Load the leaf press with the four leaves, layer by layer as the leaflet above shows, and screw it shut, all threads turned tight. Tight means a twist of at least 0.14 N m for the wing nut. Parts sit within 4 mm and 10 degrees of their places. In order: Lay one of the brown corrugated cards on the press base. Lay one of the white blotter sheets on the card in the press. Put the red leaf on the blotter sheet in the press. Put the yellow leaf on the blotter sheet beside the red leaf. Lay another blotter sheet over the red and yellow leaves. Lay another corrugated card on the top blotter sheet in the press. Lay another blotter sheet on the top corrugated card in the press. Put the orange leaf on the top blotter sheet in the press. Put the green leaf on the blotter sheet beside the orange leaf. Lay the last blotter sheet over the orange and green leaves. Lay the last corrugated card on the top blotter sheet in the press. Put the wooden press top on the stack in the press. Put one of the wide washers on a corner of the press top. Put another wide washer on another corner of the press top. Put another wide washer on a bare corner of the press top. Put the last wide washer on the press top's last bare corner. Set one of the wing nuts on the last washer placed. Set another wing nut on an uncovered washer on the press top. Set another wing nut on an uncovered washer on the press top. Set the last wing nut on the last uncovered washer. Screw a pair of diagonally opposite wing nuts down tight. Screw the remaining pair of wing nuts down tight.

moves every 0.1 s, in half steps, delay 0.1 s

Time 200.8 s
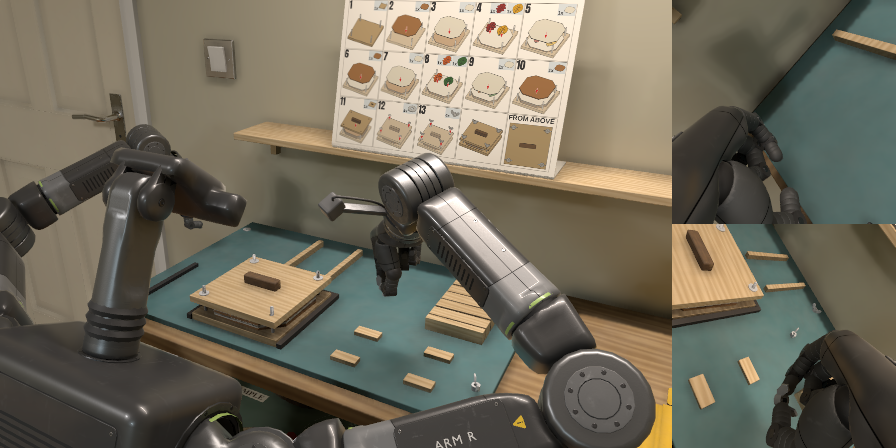C522 R519606449500600500491500600002t517534607i519557608m506544567r490541560l479540554e562593367 L434625555499600499432499427016t517475607i517432608m506457574r490460566l478461559e357601495

L551536602502474499500
L548534597503474501500
L545532587503476501500
L534524568503482498500
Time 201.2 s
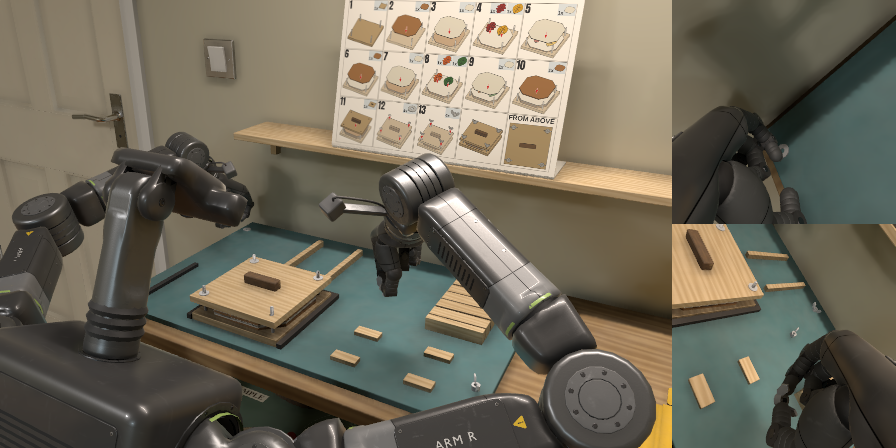C522 R519606449500600500491500600002t517534607i519557608m506544567r490541560l479540554e562593367 L444633575499600499446498416016t517475607i517432608m506457574r490460566l478461559e378601500

L522514543503488498500
L508504518
L503498505
hold
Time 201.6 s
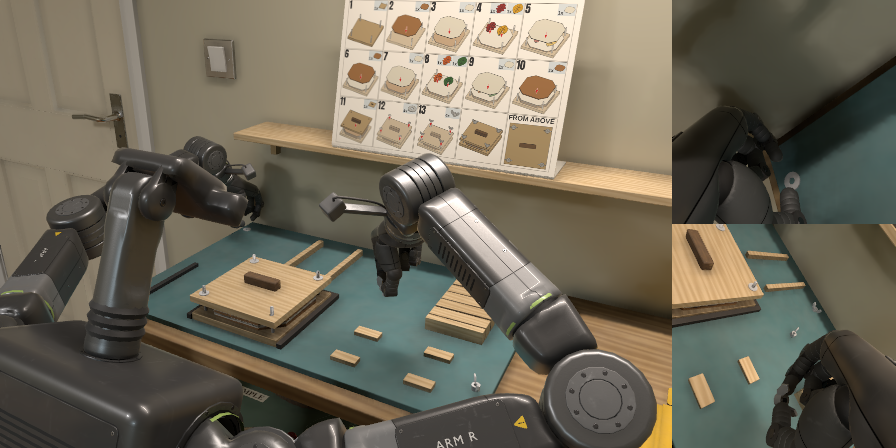C522 R519606449500600500491500600002t517534607i519557608m506544567r490541560l479540554e562593367 L447635582500600500451500413016t517475607i517432608m506457574r490460566l478461559e386602501

hold
L498502497
L498506497
L497510495
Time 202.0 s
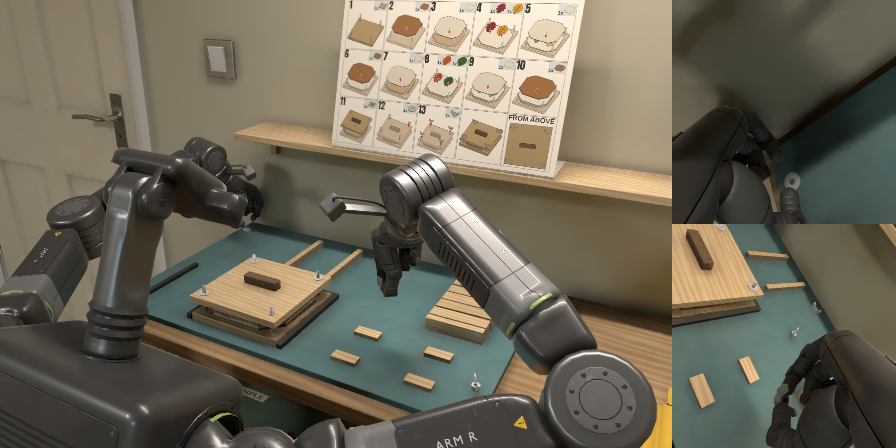C522 R519606449500600500491500600002t517534607i519557608m506544567r490541560l479540554e562593367 L447636581500600500450500413016t517475607i517432608m506457574r490460566l478461559e386603501

L497512495
L498512497
L499510498
L499506498
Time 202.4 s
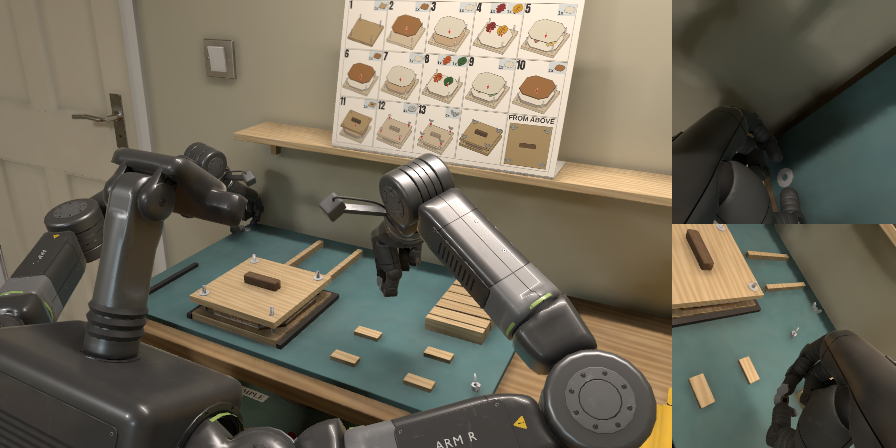C522 R519606449500600500491500600002t517534607i519557608m506544567r490541560l479540554e562593367 L447639581500600500450500413016t517475607i517432608m506457574r490460566l478461559e384604501

hold
L498500497
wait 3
L499500498t500495500i500505500
hold
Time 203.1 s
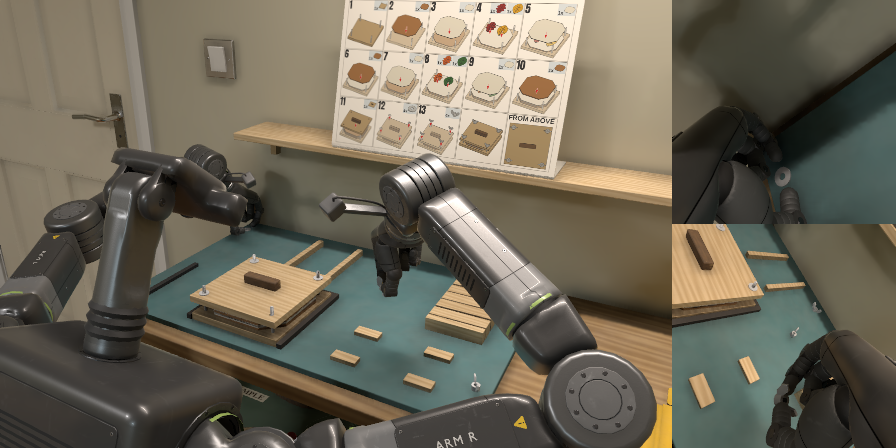C522 R519606449500600500491500600002t517534607i519557608m506544567r490541560l479540554e562593367 L447639581500600500451500413016t517475606i517432607m506457574r490460566l478461560e384604501

hold
Li500505500
hold
Lt500498500i500504500
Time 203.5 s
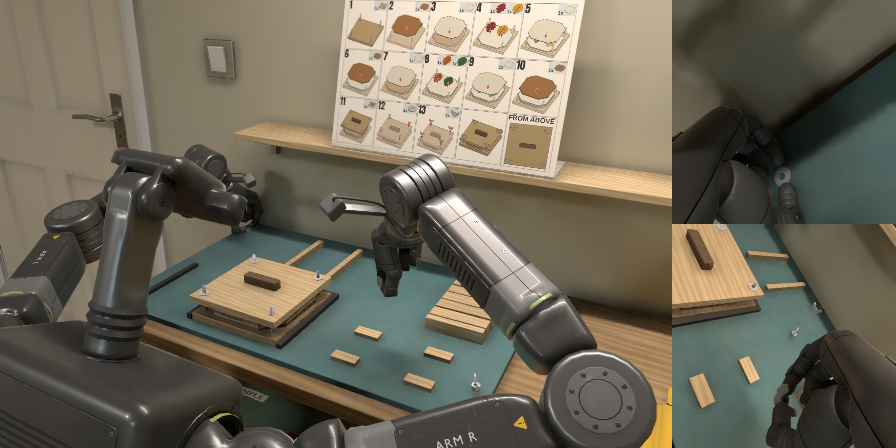C522 R519606449500600500491500600002t517534607i519557608m506544567r490541560l479540554e562593367 L447639581500600500450500413008t517470606i518438607m506457574r490460566l478461559e384604501

Lt500497500i500504500
Lt500497500i500504500
Lt501500500i500500501
Lt500499499i500502499m500500499r500500499l501500499
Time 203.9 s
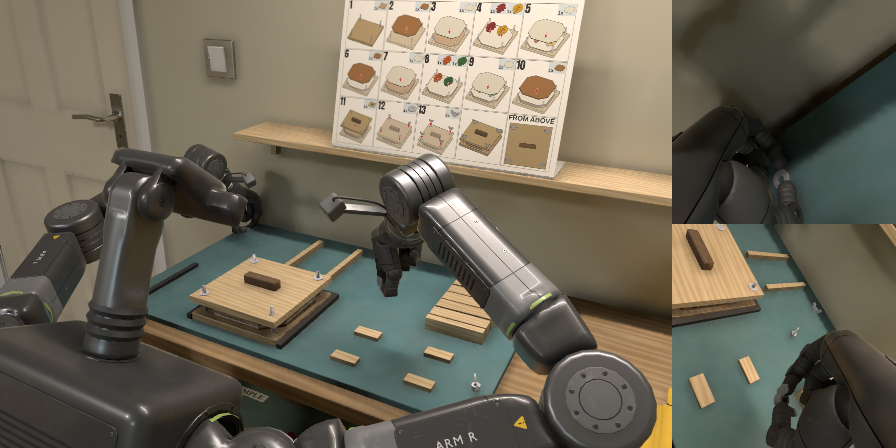C522 R519606449500600500491500600002t517534607i519557608m506544567r490541560l479540554e562593367 L447639581500600500450500413005t517468607i518440608m506457574r490460566l478461559e384604501

Lt501497498i501503498m500500497r500500497l501500497
Lt500497498m500500497
Lt500496498i501504498m500500497r500500497l501500497
L499496498m500500497r500500497
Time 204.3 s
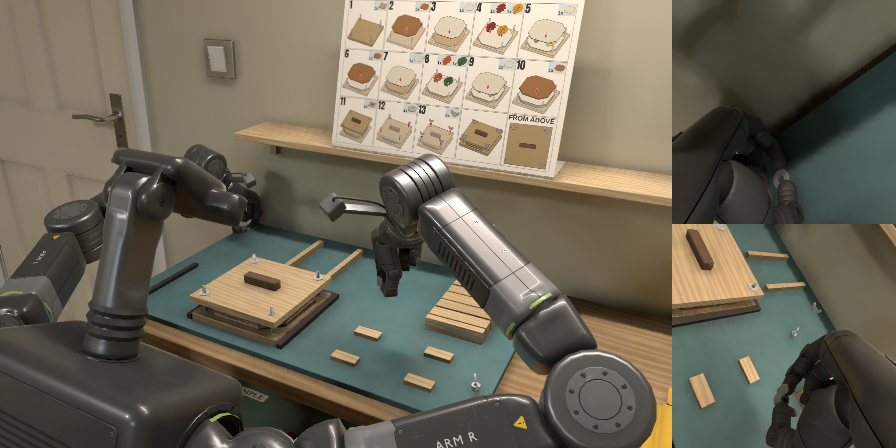C522 R519606449500600500491500600002t517534607i519557608m506544567r490541560l479540554e562593367 L447639581500600500451500413004t518468606i519440607m506457571r490460563l479461557e384604501

L499492498m500500497l500500498
L499484498m500500497r500499497l500499498
L499474494
L502464483m500500497r500499498l500499498
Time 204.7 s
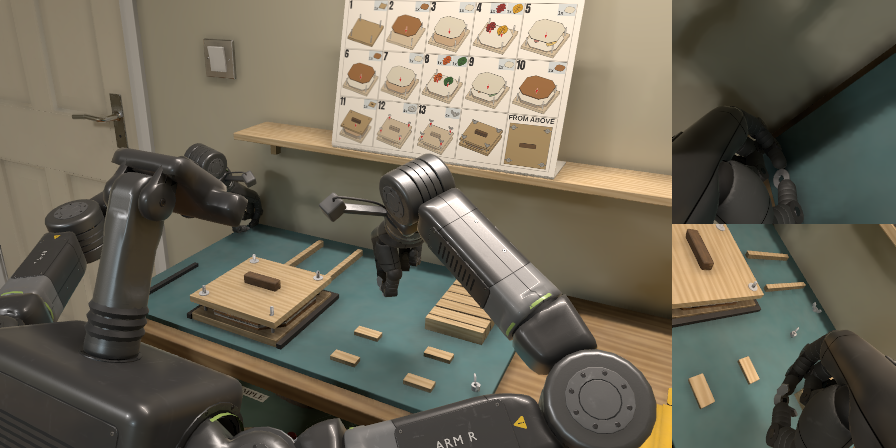C522 R519606449500600500491500600002t517534607i519557608m506544567r490541560l479540554e562593367 L447638581500600500451500413004t518468606i519440607m506456567r490459559l479460554e385603501

L505450465e488474495
L512438443e477464492
L516434422m500499499r500499499l500499499
L520440409498500501500
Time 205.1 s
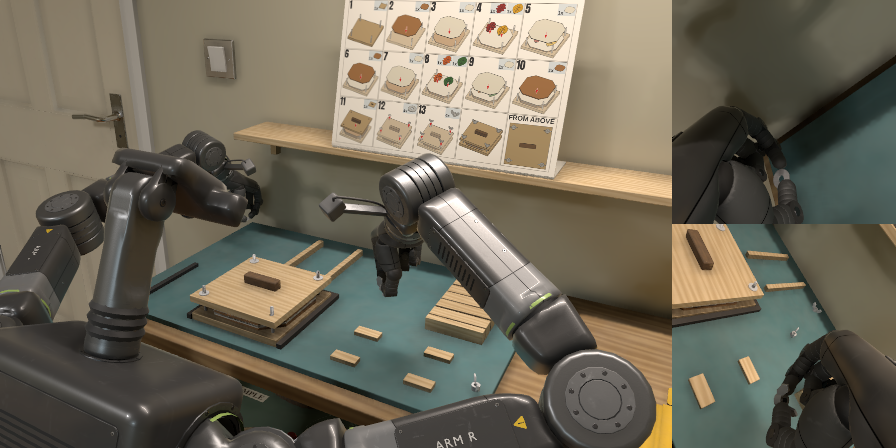C522 R519606449500600500491500600002t517534607i519557608m506544567r490541560l479540554e562593367 L449627573500600500451501413004t518467606i519440607m506456565r490459558l478460552e379597499

L523454398
L526472391
L527484384e475486491
L527490381e484484493
